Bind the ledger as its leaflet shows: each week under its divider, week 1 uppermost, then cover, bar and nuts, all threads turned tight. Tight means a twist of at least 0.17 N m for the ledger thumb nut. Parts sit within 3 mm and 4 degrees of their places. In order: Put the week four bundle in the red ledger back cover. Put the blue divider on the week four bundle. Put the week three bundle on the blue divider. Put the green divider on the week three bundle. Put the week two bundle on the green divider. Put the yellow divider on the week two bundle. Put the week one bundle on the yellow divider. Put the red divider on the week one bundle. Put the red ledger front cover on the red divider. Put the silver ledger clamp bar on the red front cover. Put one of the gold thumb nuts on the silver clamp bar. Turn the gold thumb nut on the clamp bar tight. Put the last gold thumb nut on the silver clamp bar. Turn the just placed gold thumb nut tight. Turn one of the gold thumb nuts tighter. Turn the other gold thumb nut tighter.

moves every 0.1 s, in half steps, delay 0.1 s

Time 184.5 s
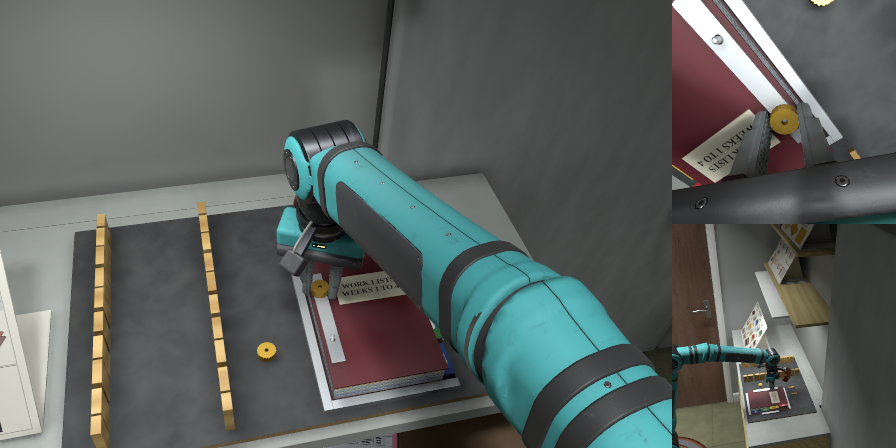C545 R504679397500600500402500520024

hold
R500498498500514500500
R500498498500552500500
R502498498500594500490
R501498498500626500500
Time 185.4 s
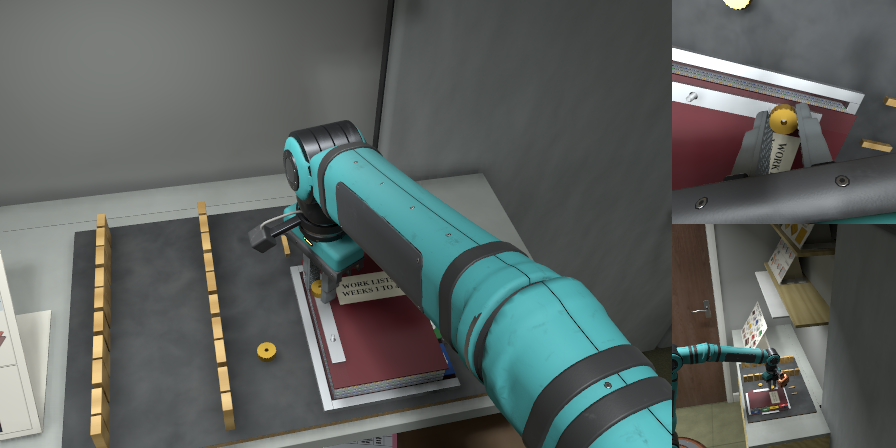C545 R504679397500600500443500582024

R500498496500644500500
R499498496500644500500
R500498496500644500500
R499498496500644500500
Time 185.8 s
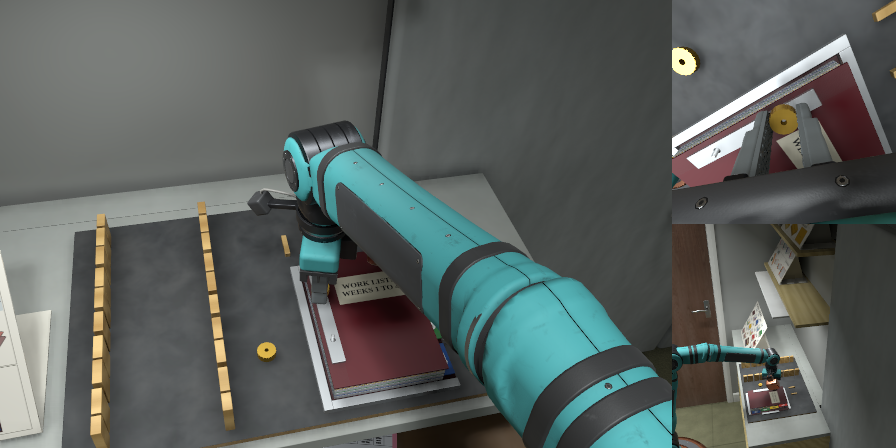C545 R504679397500600500518500598024

R499498498500632500500
R501498497500594500500
hold
R500498497
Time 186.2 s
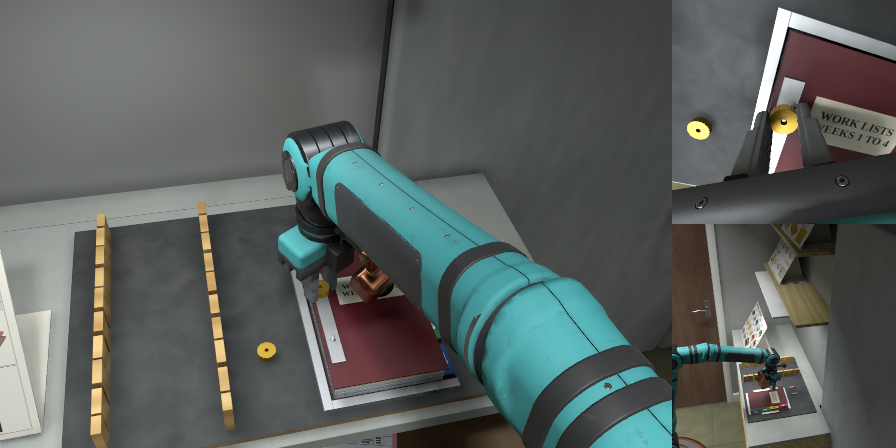C545 R504679397500600500578500562024

hold
hold
R499498497500500500516
hold
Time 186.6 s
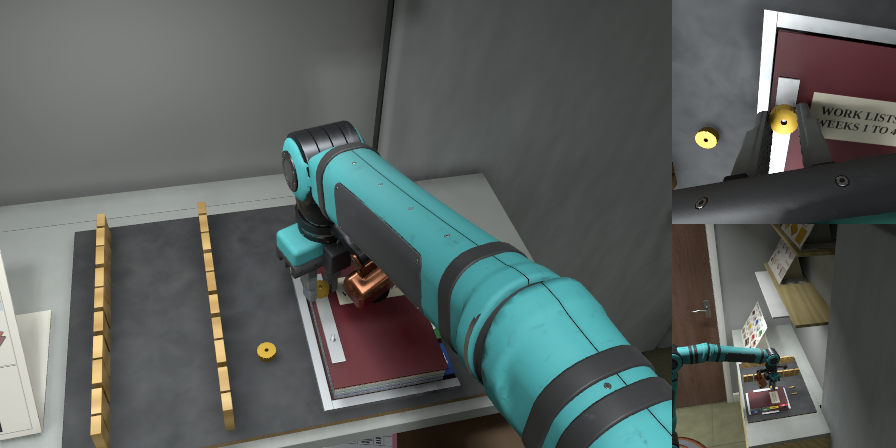C545 R504679397500600500583500555024

hold
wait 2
R501488498
R501480498
R499464497
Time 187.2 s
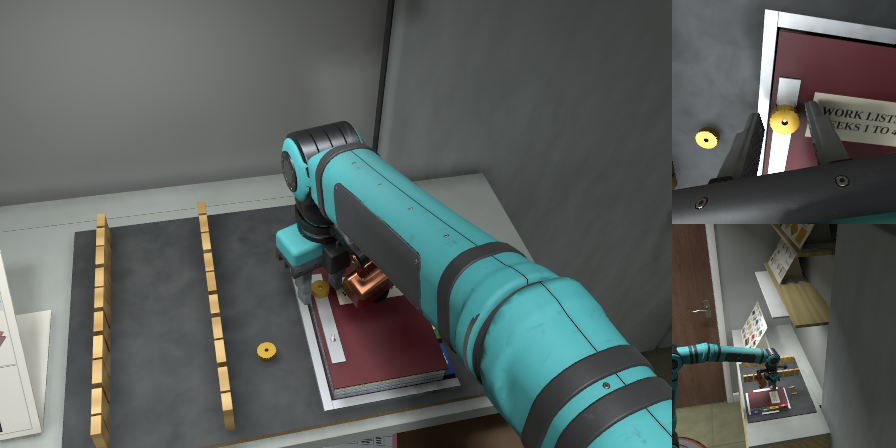C545 R504679397500600500583500556040

R499452497
R499454497
R501468498
hold
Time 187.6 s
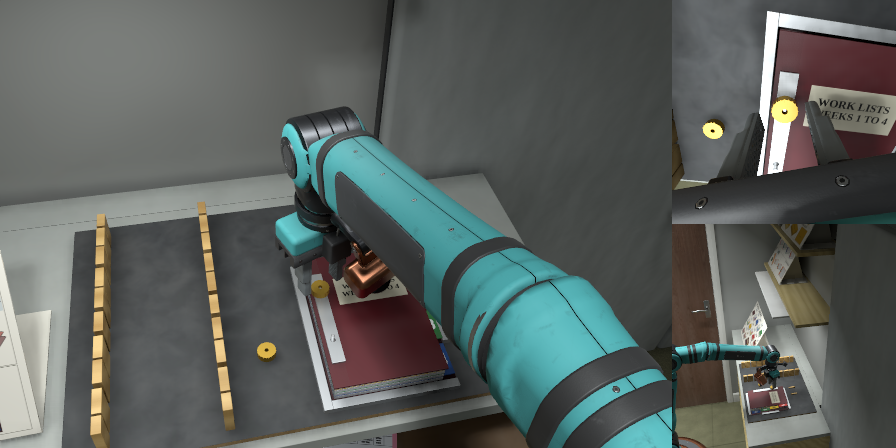C545 R504673397500600500583500556040

hold
hold
R499496494500490500500
R496496492500480500500
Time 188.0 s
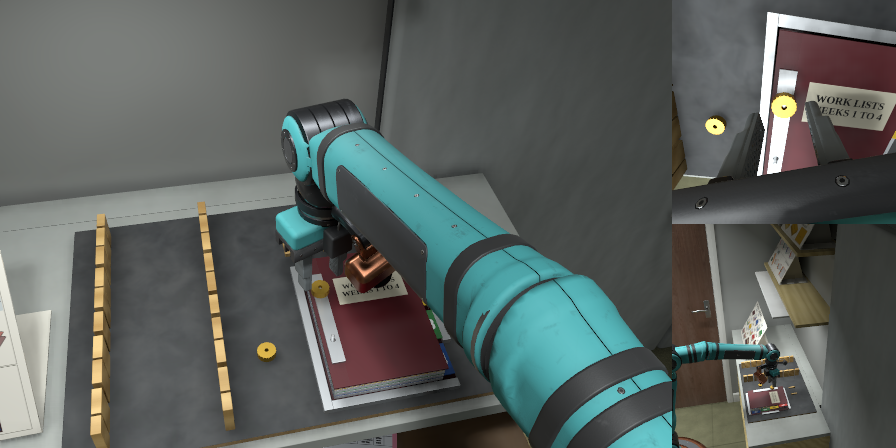C545 R504671397500600500583500556040

R493494488500464500500
R491494486500452500500
R488494483500440500500
R485496481500430500500
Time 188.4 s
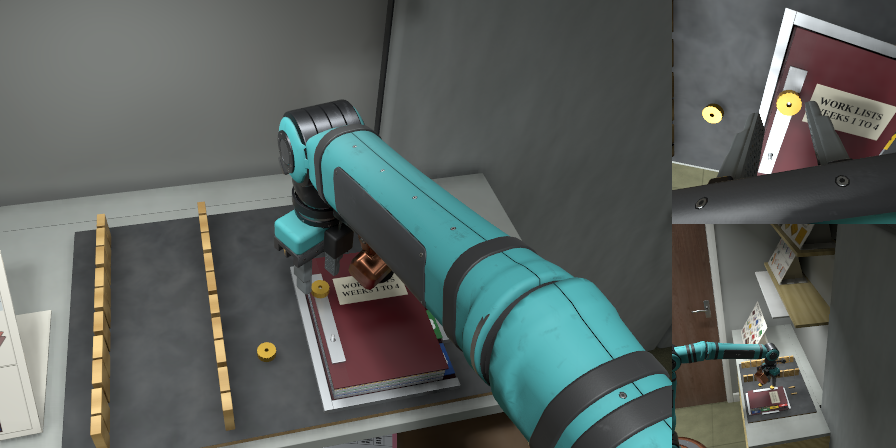C545 R503671395500600500571500570040

R484496480500418500500
R482496476500408500500
R480494475500396500500
R478494470500386500500
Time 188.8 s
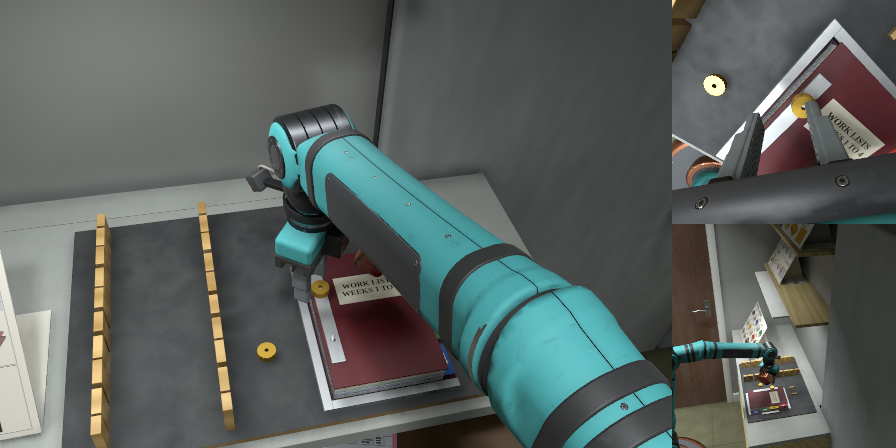C545 R501671392500600500534500594040

R477492469500376500500
R474492469500370502500
R476492469500368502500
R475492467500368500500
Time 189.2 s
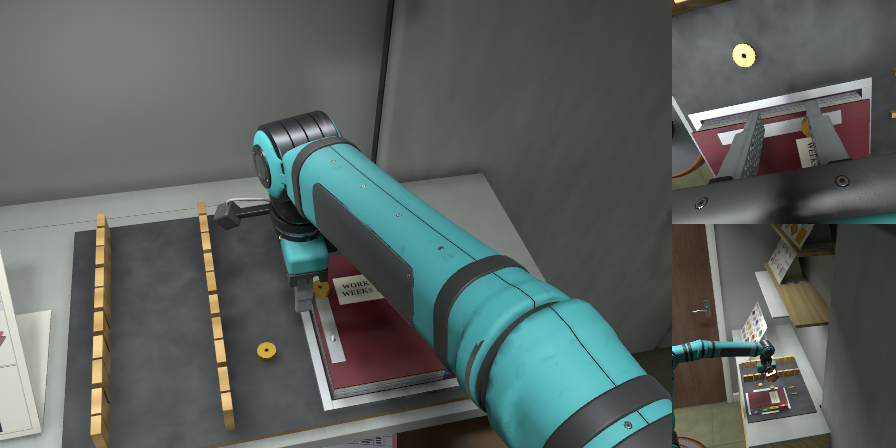C545 R496670387500600500459500591040

R475492467502368501500
R475494466502368501500
R476494468500374500500
R477494470500380500500
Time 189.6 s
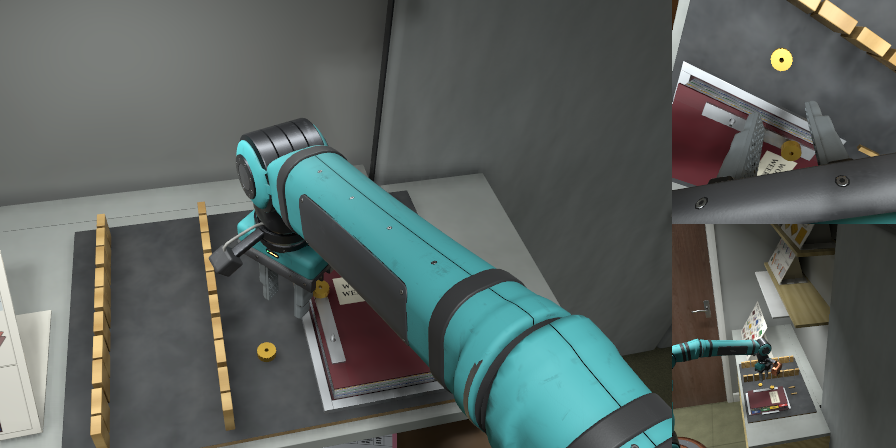C545 R493669383500600500413500550040

R478494473500390500500
R480494474500400500500
R483494478500412500500
R484496480500422500500
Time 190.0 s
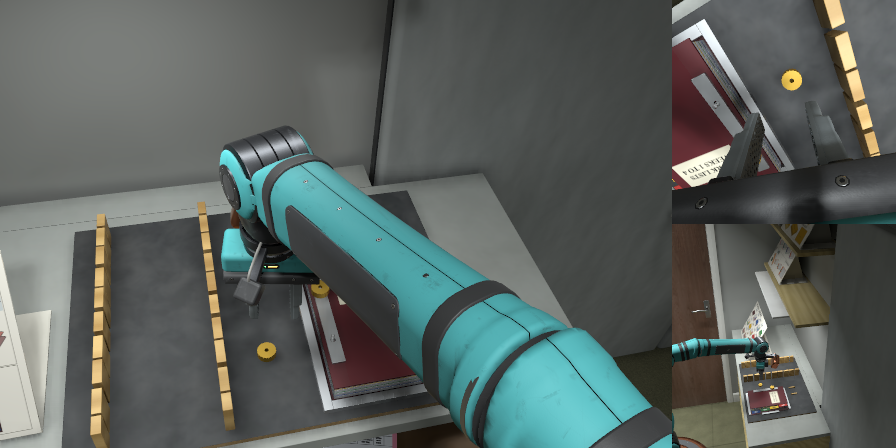C545 R490669379501600500400501492040

R488508484500436502500
R491524485500448502500
R495542490499466502500
R497550492
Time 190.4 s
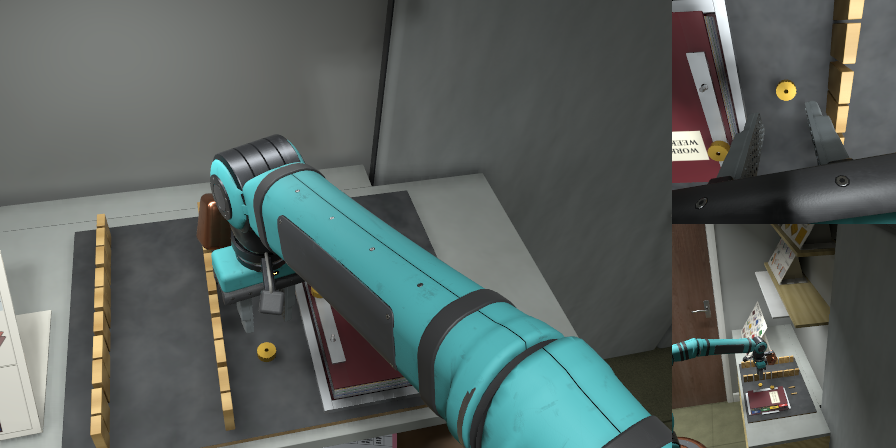C545 R487671377500600500409500458040

R500540496
hold
hold
hold
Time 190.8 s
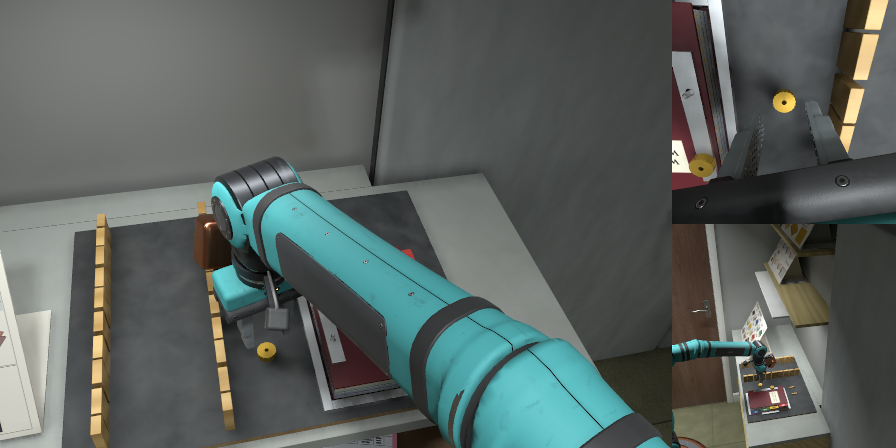C545 R487677376500600500412500453040

hold
R498516499
R497534501
R498548504
R499548502
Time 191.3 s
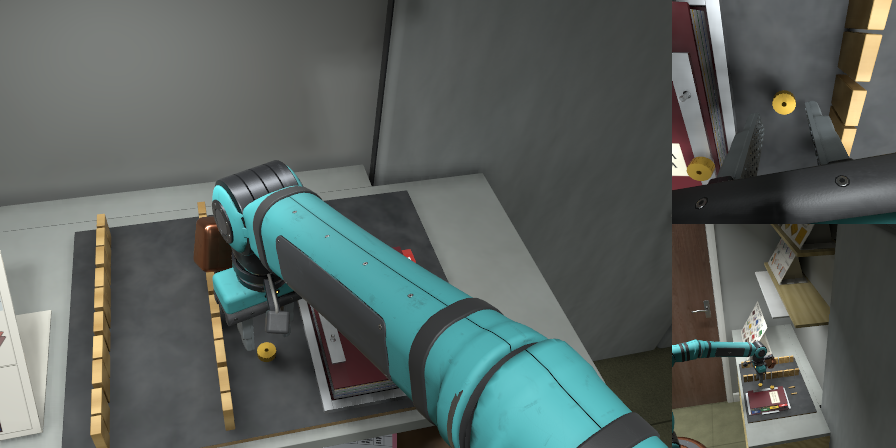C545 R487679377500600500412500453040

R500544500
R501538498
R501524498
R501512498
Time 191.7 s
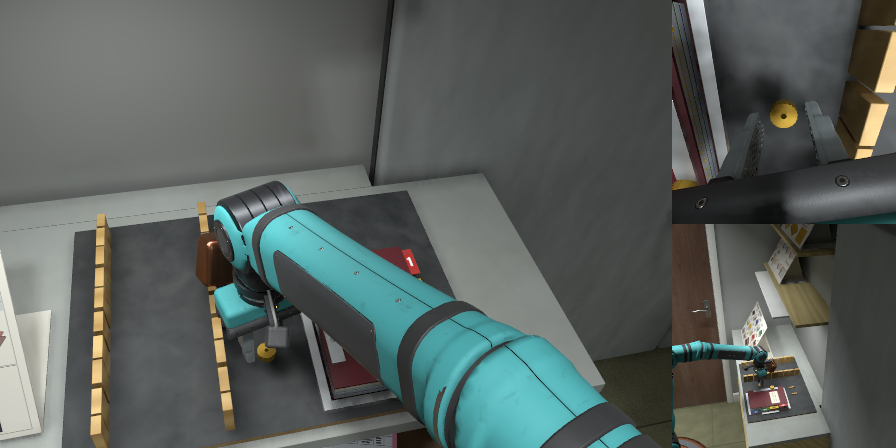C545 R487688377500600500412500453040

hold
hold
hold
R499498497500500500476
hold
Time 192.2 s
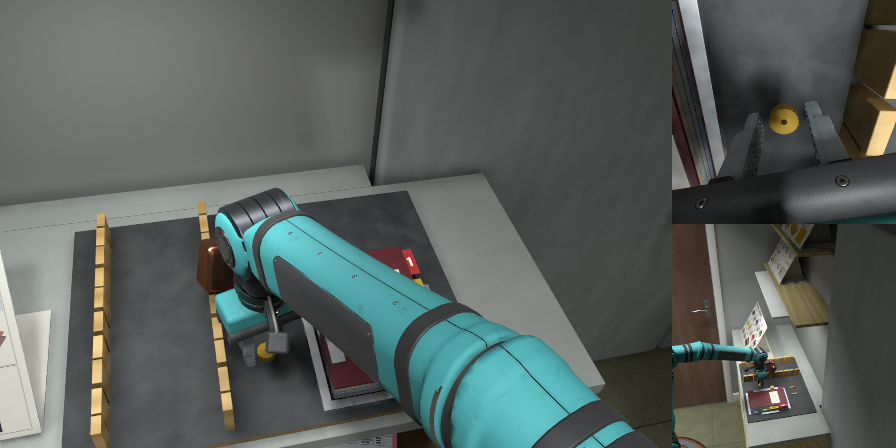C545 R487689377500600500412500453040

hold
hold
R501492498
R501470498
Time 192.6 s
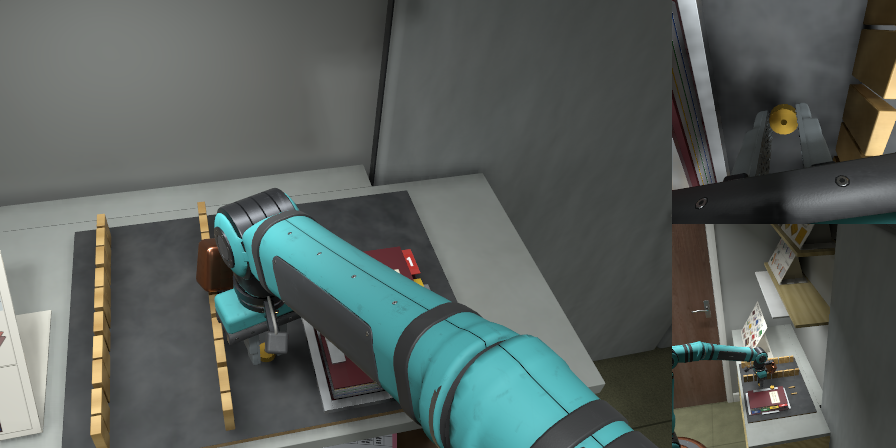C545 R487689377500600500412500453023

R501440498500498500490
R504404497500494500500
R504386497501486498500
R508404498501470498500
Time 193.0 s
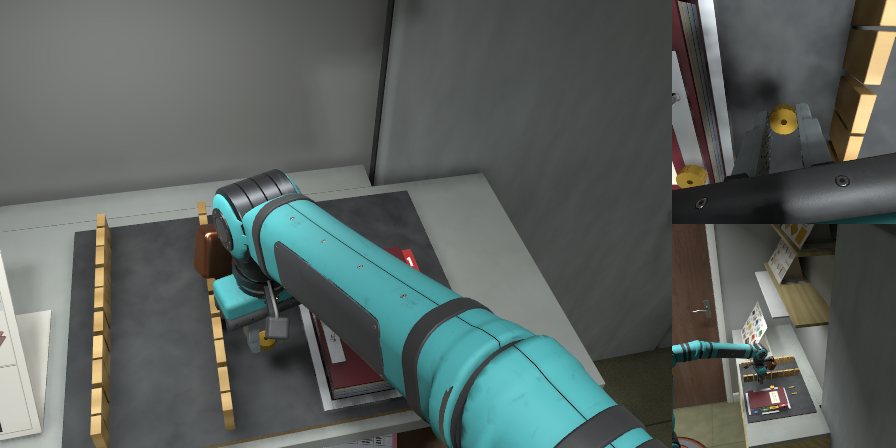C545 R487680377500600500412500452023

R513436498500452500500
R518468497500434500500
R524484497500420500500
R527490497500406500500
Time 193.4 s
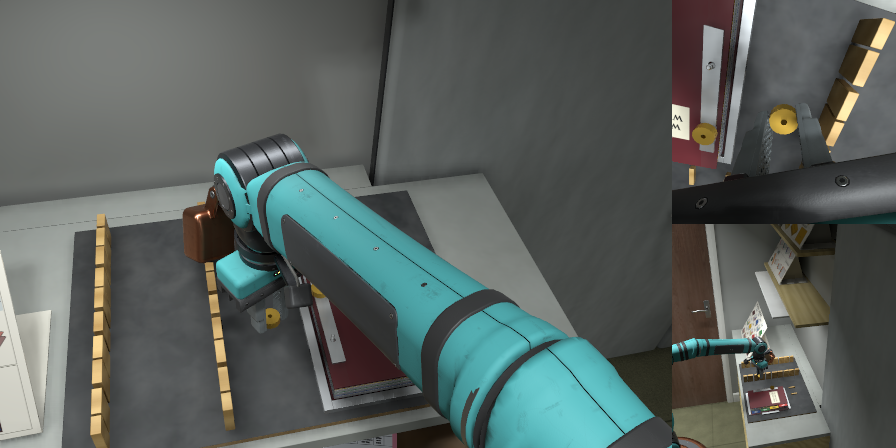C545 R489670377500600500428500431023

R528492498500396500500
R530492498500386500500
R535492498500376500500
R537490496500368500500
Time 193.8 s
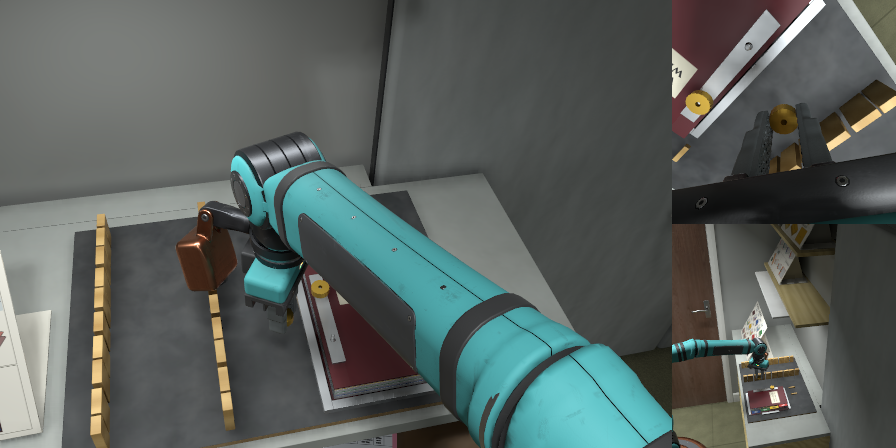C545 R493669377500600500476500403023

R538490496500364500500
R538490497500362500500
R537492498500364500500
R536492498500372500500
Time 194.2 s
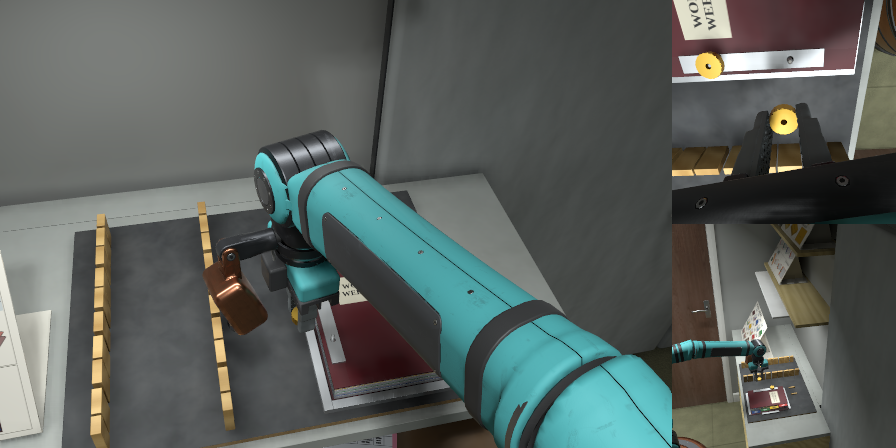C545 R499668377500600500548500412023

R533492498501380498500
R528492497501392499500
R528492497500402497500
R523492497499414498500
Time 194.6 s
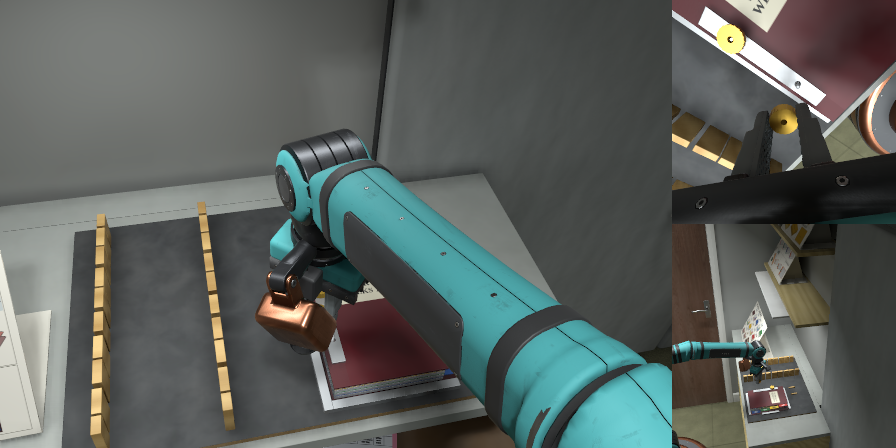C545 R504667377500600500591500459023

R523492498499424498500
R518494498500436500500
R516494498500446500500
R512496497500458500500
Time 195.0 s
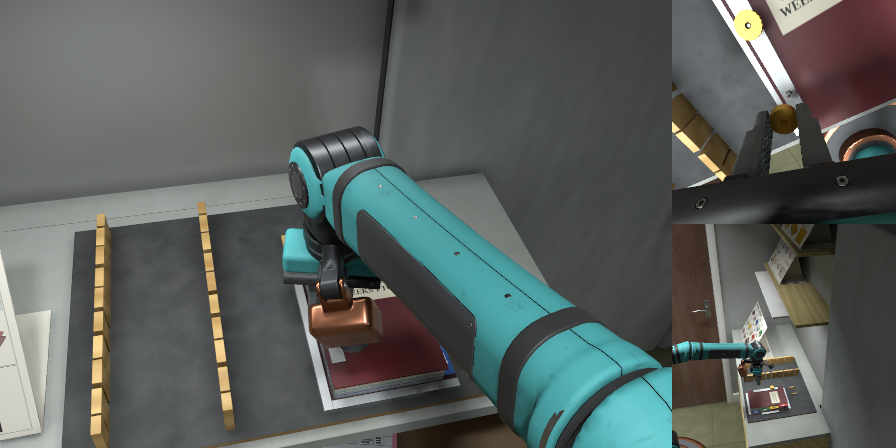C545 R508666377500600500600500499023

R508496496500468500500
R506496497500480500500
hold
hold
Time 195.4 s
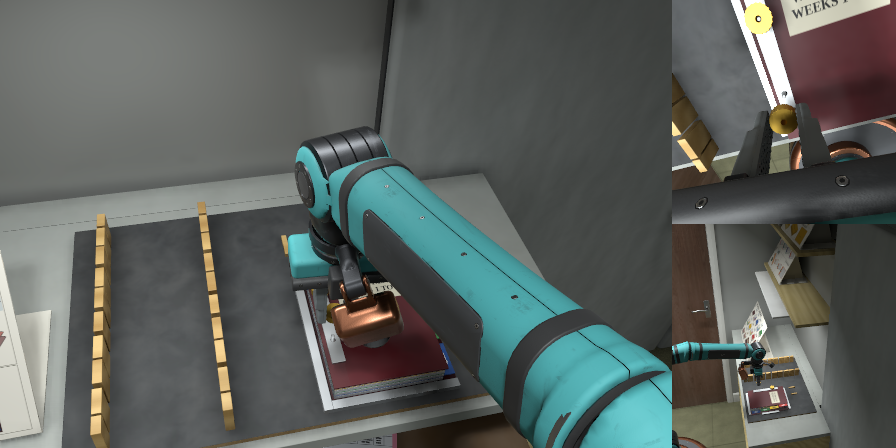C545 R509666377500600500599500517023

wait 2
R498510500
R498524500
R498536500
R500538498
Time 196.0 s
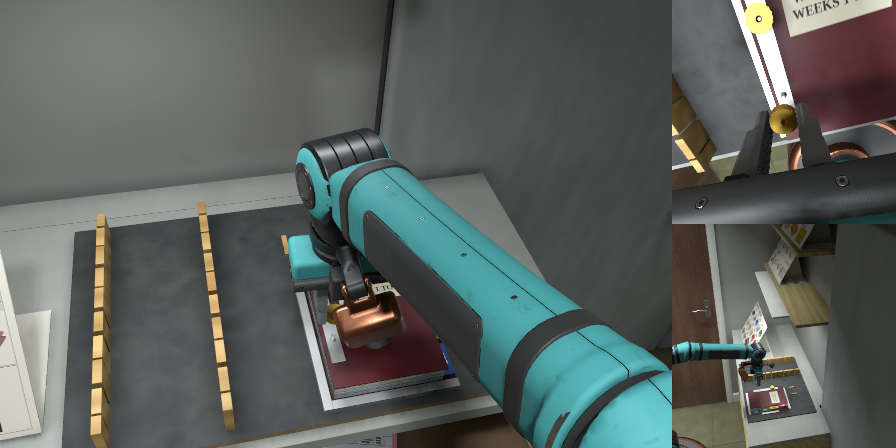C545 R509667377500600500598500518023

R500534498
R500528498
R500520498
R500516498
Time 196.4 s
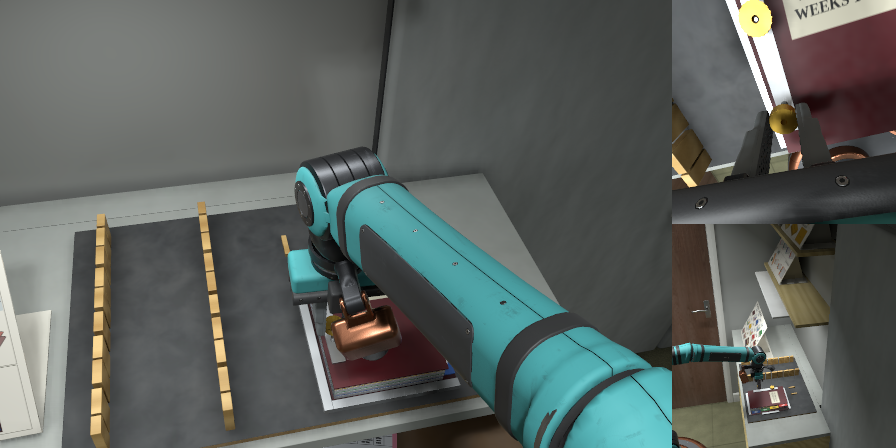C545 R509673377500600500598500517023

R501512496
R501510496
R500508498
R500506498
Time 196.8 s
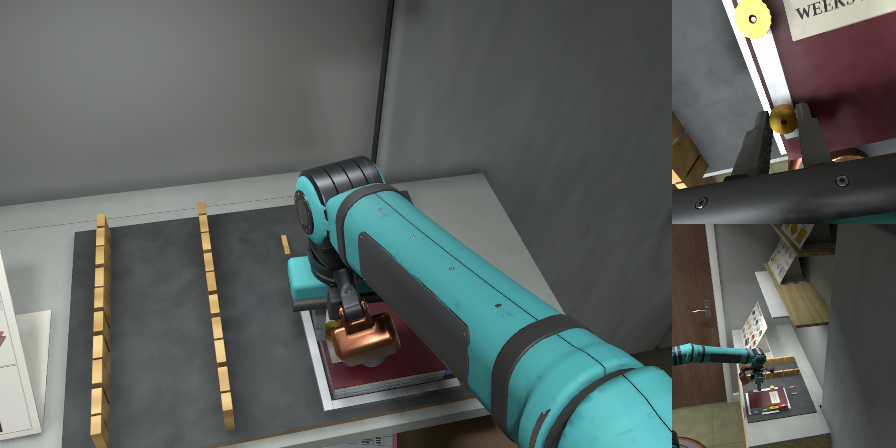C545 R509676377500600500598500517023

R500506498
R500504498
R500502498
hold
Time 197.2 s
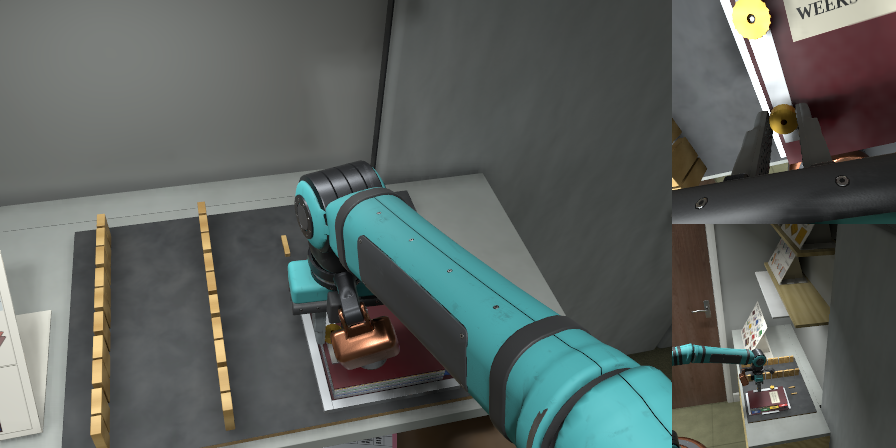C545 R509678377500600500598500517023

hold
R500498498502546500500
R500498498502592500500
R500498498502632500500
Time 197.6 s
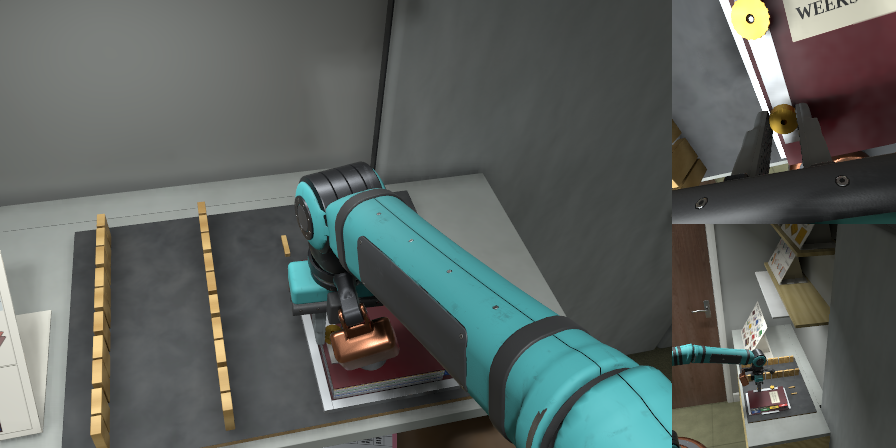C545 R509678377500600500599500514023

R500498498500646500500
R502498498500652500500
R501498497500652500500
R501498497500654500500
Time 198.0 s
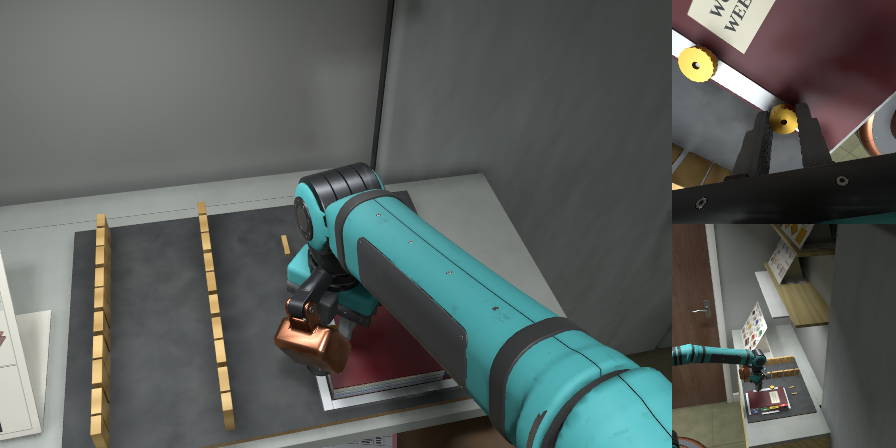C545 R509678377500600500583500444023

R500498497500654500500
R501498498500654500500
R501498498500652500500
R500498498500652500500
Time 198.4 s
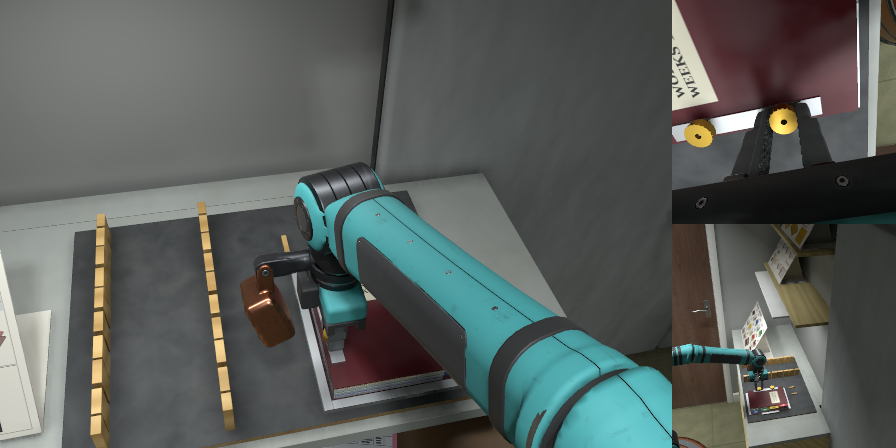C545 R509678377500600500513500401023

R502498498500654500500
R501498498500654500500
R501498497500654500500
R500498497500654500500
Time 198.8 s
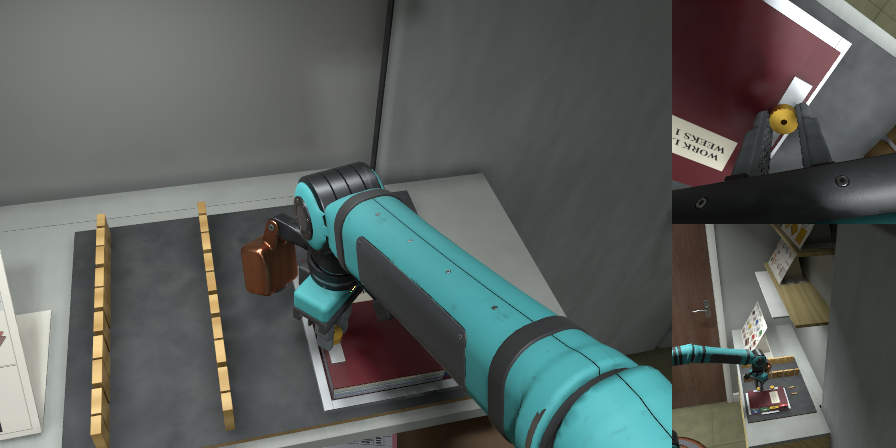C545 R509678377500600500435500424023

R500498497500654500500
R501498498500654500500
R500498498500652500500
R500498498500652500500
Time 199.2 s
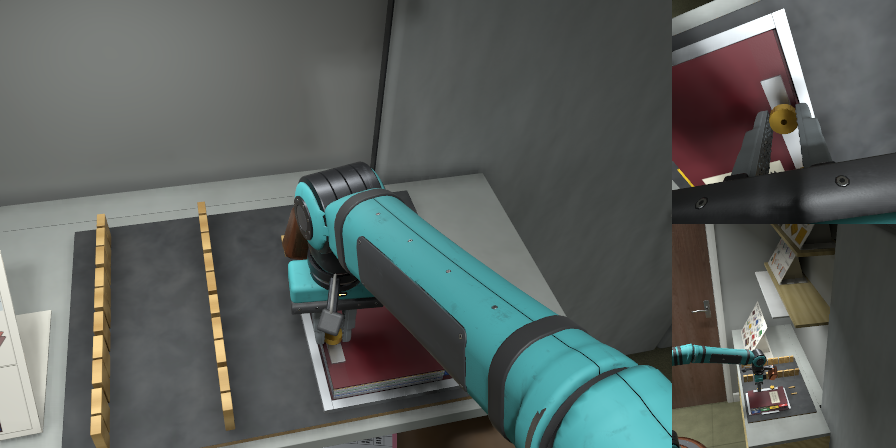C545 R509678377500600500400500497023

R502498498500652500500
R501498497500654500500
R501498497500654500500
R500498497500654500500
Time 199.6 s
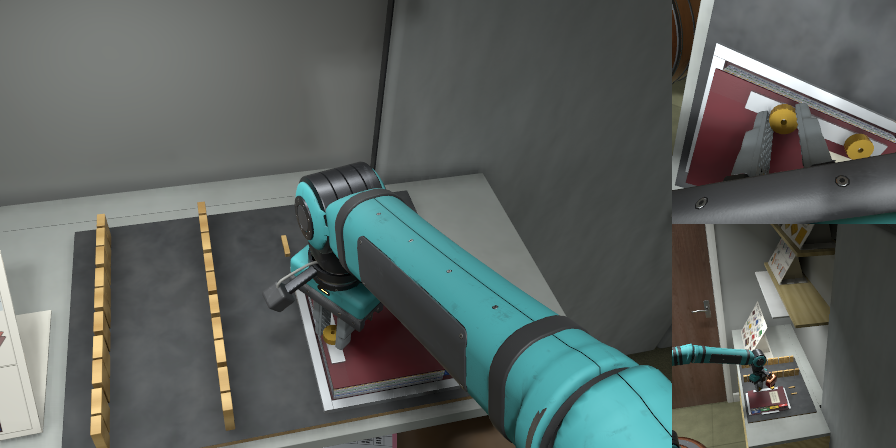C545 R509678377500600500430500572023

R499498497500654500500
R501498498500654500500
R500498498500654500500
R500498498500654500500
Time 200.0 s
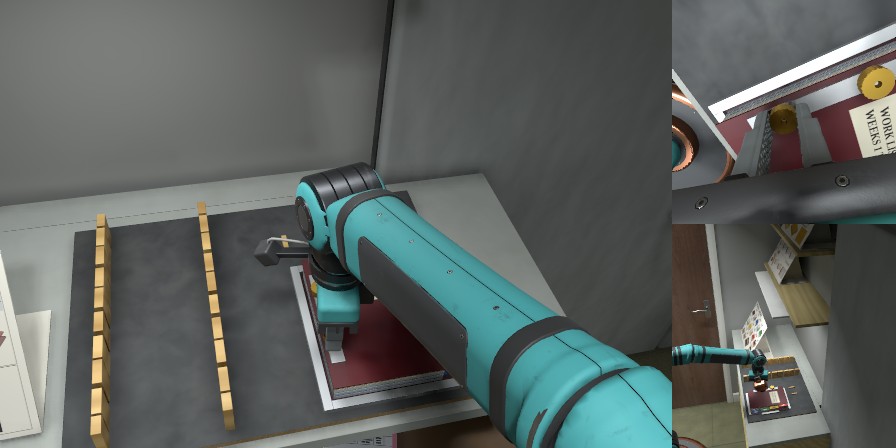C545 R509678377500600500507500600023

R501498498500646500500
R501498497500606500500
R500498497500560500500
R500498497500524500500
